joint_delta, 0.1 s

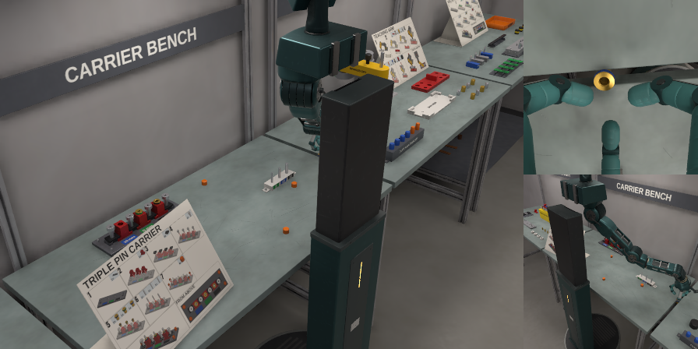R joints 63 43 45 24 -55 140, 371 -500 42, 0 0 -100, -85 53 0, 37, tips 0 -27 137, 23 13 136, -24 14 137. Torso joints 790. Base. Camera -882 1165 1174, 59 -62 -52, -73 -69 -1

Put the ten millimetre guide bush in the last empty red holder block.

R500499509498492504499t500500500i500500500m500500500 T486 B500500500
